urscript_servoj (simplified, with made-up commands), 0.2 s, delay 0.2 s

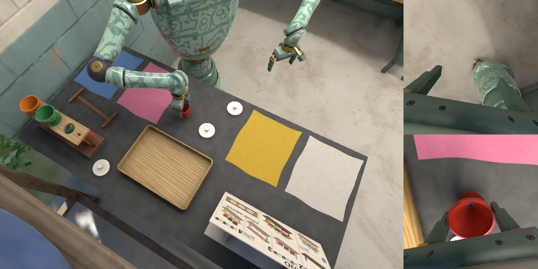R joints 72 50 -90 119 -143 97 -13, 383 -203 63, 1 0 -100, -82 58 -1, 76. L joints 40 73 -54 127 98 -101 81, 343 332 85, 0 0 -100, 0 -100 0, 110. Torso joints 342. Base. Camera 935 -290 1035, -37 12 -92, 35 93 -2
right: servoj([1.2534, 0.8739, -1.5763, 2.0800, -2.5044, 1.6935, -0.2317])
right: rq_move(80)
left: servoj([0.6957, 1.2751, -0.9341, 2.2129, 1.7172, -1.7608, 1.4167])
left: rq_move(0)
set_torso([0.342])
set_base([0.000, 0.000, 0.0000])

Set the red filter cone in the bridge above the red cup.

right: servoj([1.3985, 0.9692, -1.5150, 2.1841, -2.3870, 1.8258, -0.2962])
right: rq_move(86)
left: servoj([0.6962, 1.2746, -0.9345, 2.2145, 1.7170, -1.7623, 1.4193])
